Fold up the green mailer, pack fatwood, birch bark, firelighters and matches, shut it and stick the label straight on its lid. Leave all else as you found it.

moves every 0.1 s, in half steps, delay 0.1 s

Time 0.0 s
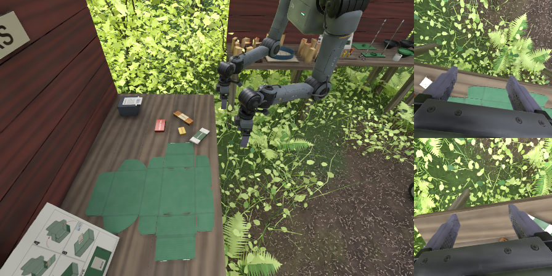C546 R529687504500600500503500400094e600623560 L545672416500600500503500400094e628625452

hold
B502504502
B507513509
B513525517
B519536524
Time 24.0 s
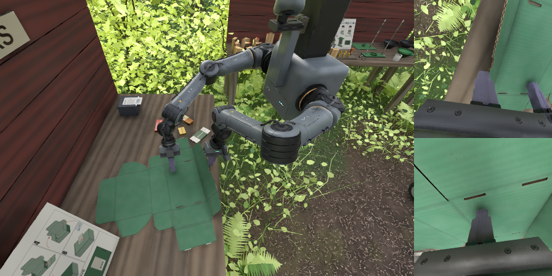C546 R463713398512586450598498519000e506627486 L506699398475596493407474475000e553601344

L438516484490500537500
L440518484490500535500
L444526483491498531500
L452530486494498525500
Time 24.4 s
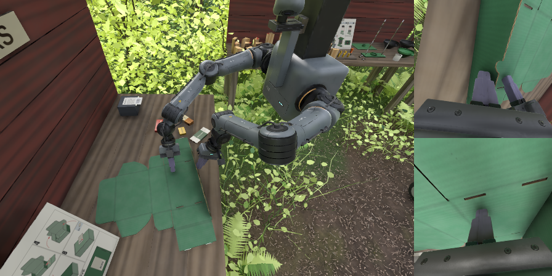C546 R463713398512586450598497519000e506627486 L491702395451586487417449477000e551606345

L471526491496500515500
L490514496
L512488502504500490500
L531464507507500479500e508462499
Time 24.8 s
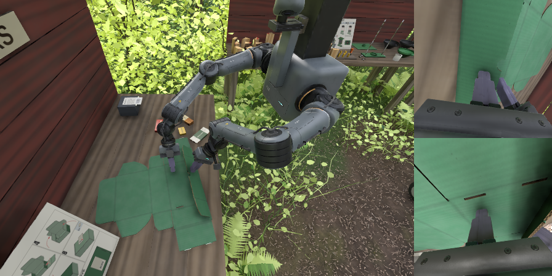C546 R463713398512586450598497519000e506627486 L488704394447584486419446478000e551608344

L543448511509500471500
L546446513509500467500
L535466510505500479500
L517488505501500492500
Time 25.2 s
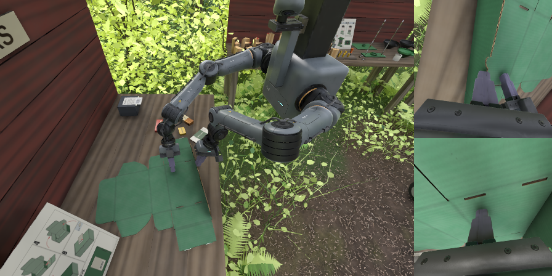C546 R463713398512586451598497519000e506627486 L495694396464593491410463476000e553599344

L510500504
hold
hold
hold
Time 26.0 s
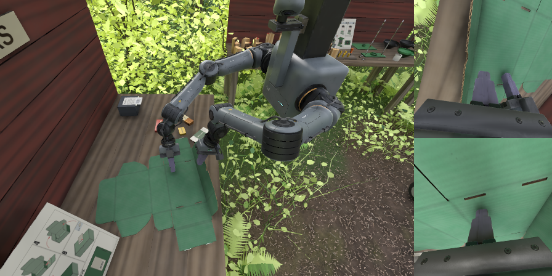C546 R463713398512586450598497519000e506627486 L496694396465593491410464476000e553599344

L496506475506484501500
L484508451512470502500
L479510440514466502500
L481510442514466504500
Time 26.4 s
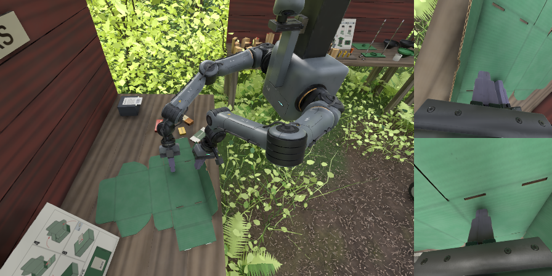C546 R463713398512586450598497519000e506627486 L491695387465593491417465457000e557602339

L481510442512466504500
R517528505 L479508442512466504500
R514514504 L479510442514468504500e519510483
R510498502 L481510442514466504500
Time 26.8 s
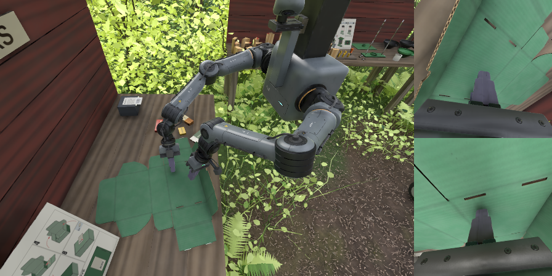C546 R463713398513586451598497519000e506627485 L486697374465593491432468434000e562605334

R509486491500498498500 L479508442514466504500
R510478475496498501500 L473506443514466504500
R519482456491498505500 L469506440512466504500
R531492444487496506500e500500498 L473508439512466504500
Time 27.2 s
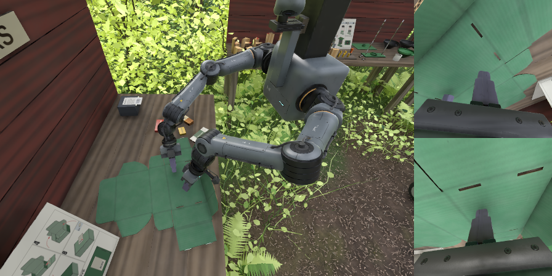C546 R467709393512585449598498521000e507626484 L480698361465593491453474416000e565609332

R540500440485494506500e505508495 L475508441514466504500
R540502438485494506500e508514487 L475508441514466504500
R538502439485496506500 L473506439512468504500
R535502445485496506500 L473506439512468504500
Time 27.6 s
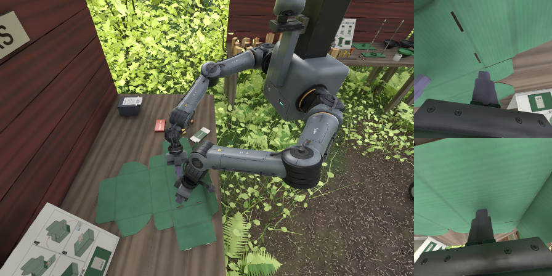C546 R475709379511579440597505525000e508628482 L474699347464593491477482404000e565612331

R524508461489496504500 L473508441514466504500
R513516480 L473508441514466504500e487508508
R505518495 L473508441512466504500
R502518502 L471504441511466506500
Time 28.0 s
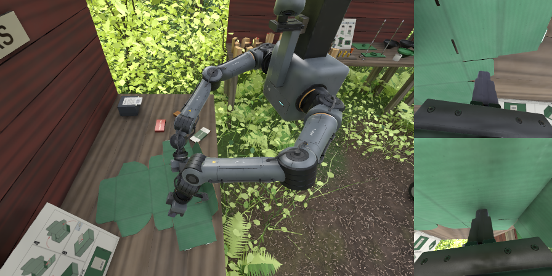C546 R479712373511576436596508526000e510632479 L468701334464593491504492400000e563614332

R499520506 L473508443512466504500
R501524508 L476508446512468504500
R501526508 L485504467508480503500
hold
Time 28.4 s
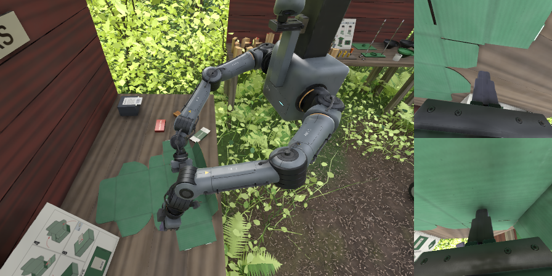C546 R479712373511575435596509526000e510632480 L463702323464593491526500403000e559618335

hold
hold
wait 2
L500500502
L498498502
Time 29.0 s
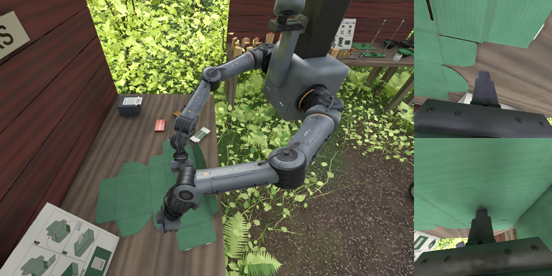C546 R479712373511575435596508526000e510633480 L462702323464593490526500403000e559618335

hold
hold
L502508502
R505524505 L501542506
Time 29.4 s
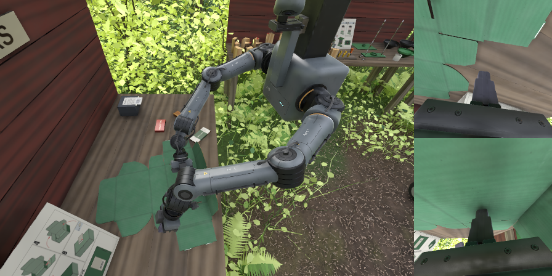C546 R479712373511575435596508526000e510633480 L462702323464593490526500403000e559618335

R508524503 L500574510
L502564514500502500500
R508524503 L500530514
L500508514
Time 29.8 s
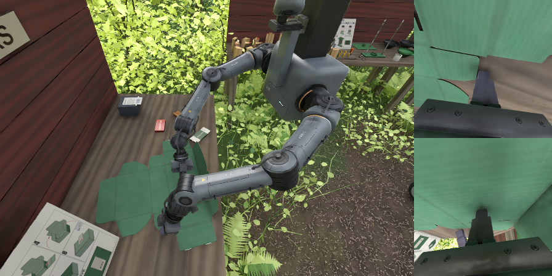C546 R479712373511575435596509526000e510633480 L461714325464593491525500403000e557624337

L499496516
L499482520
L498468524e498478498
L497462530506502501500e501472496
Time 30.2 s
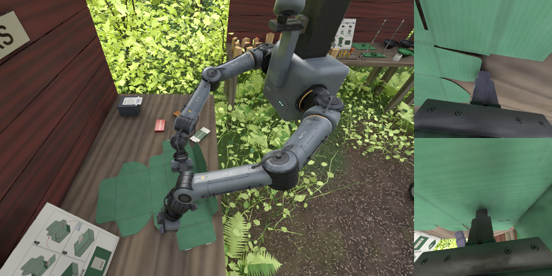C546 R479712373510576436596509526000e509632480 L461710326464593489526499403000e557622337

L494464536510504502500
L493468543516508503500
L490474551521510505500
L486490565525510506500
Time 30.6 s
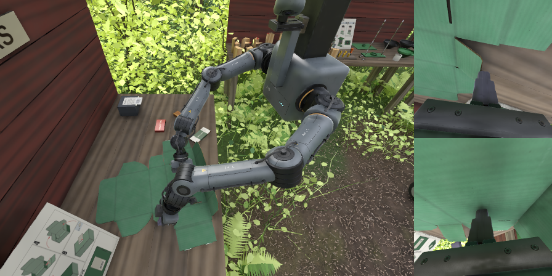C546 R479712373510576436596509526000e510632480 L459701332461592499522508403000e558618336

L484508576527512506500
L484516572525510506500
L488516561521508505500
L489526555515506504500
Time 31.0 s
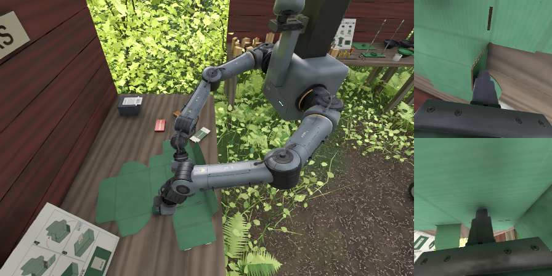C546 R479712373510576435596509526000e510632480 L455703347458589518514526405000e557622337

L492534547510504504500
L494532536506504501500
L496522524504502501500
L501504506500500500500
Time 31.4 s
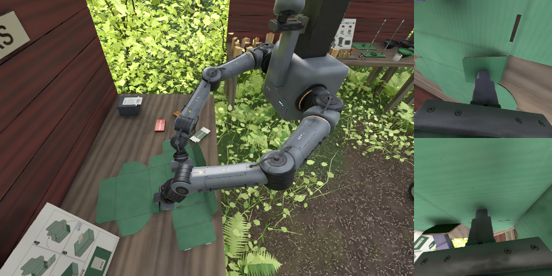C546 R479712373510575435596509526000e510632480 L453709355457587524511532406000e555627339

L508482489496498499500e507478493
L514452466488494496500
L518432452483492493517
L513444459482494489500
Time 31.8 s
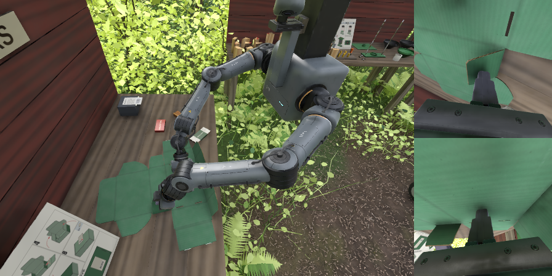C546 R479712373510575435596509526000e510632480 L455699349459590515515524404000e557619337

L508470473483494481538
L504486486483494477500
L502492490485494477540
L504498490486494475531
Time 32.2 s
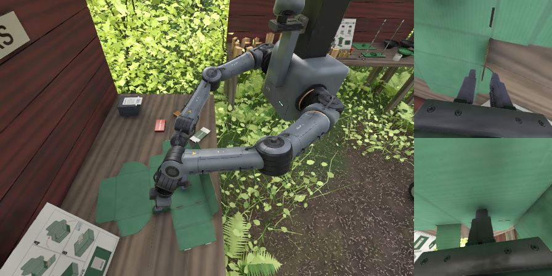C546 R479712373510575435596509526000e510633480 L456695344472596503522509403043e548614346

L503496492487494478500
L500496498492496487500
hold
L506504499498500498500
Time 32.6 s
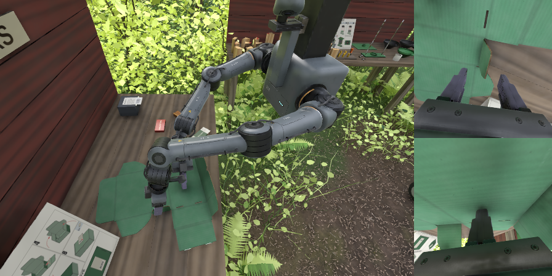C546 R479712373510575435596509526000e510633480 L455694343483598496525501403060e540614358

hold
L502506502500500500492
L501530506
L500554510500500500478
